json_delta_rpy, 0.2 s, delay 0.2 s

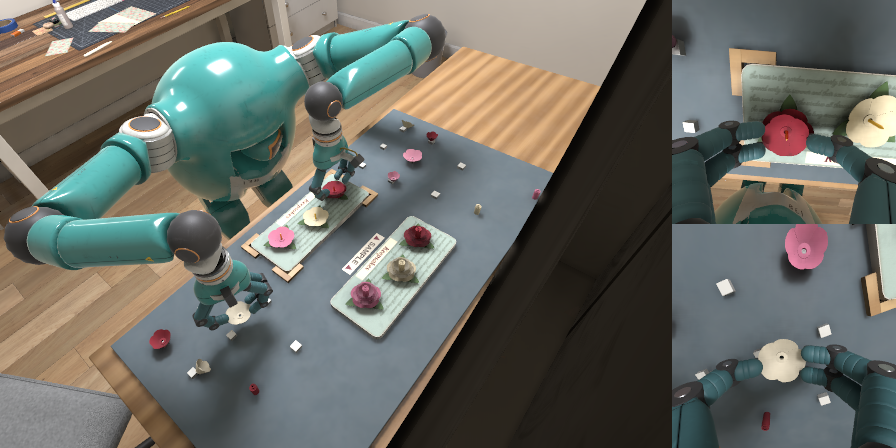R 533 -294 51, 0 2 -100, 17 99 2, 36, tips 0 -29 129, 12 24 131, -12 23 131. L 400 46 40, -1 3 -100, 18 -98 -3, 39, tips 0 30 130, 12 -26 131, -12 -25 131. Base. Camera 946 -353 715, -52 37 -77, 65 76 -7

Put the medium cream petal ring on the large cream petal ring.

{"right": {"position": {"x": -12.2, "y": 38.2, "z": 5.1}, "rotation": {"roll": 0.4, "pitch": 0.3, "yaw": 3.0}, "grip": 0.26}, "left": {"position": {"x": 4.1, "y": 19.1, "z": 15.1}, "rotation": {"roll": 0.0, "pitch": 0.0, "yaw": -1.4}, "grip": 0.47, "thumb": {"thumb_x": 0.0, "thumb_y": 1.2, "thumb_z": 2.0}, "index": {"index_x": 0.0, "index_y": -0.6, "index_z": 1.4}, "middle": {"middle_x": 0.0, "middle_y": -1.4, "middle_z": 1.5}}}
